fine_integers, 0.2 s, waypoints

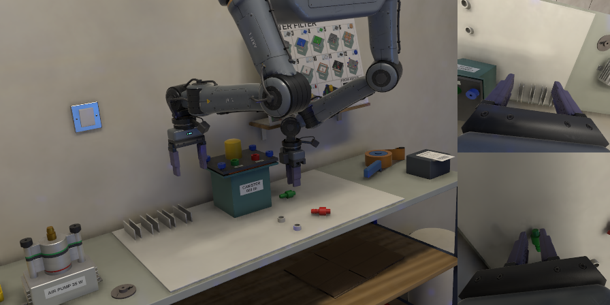R 324 -133 62, 0 0 -100, -99 12 0, 25. L 245 303 238, 0 0 -100, -1 100 0, 76. Base. Camera -977 865 651, 84 -48 -27, -52 -85 -9
32386,-13342,6153,-20883,23464,33,2548,24488,30303,23843,137,-31401,76,7634,0,0,0

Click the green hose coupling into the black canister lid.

32399,-13388,6171,-20859,23484,22,2548,24287,30543,23743,161,-31382,47,7634,-11,-3,0
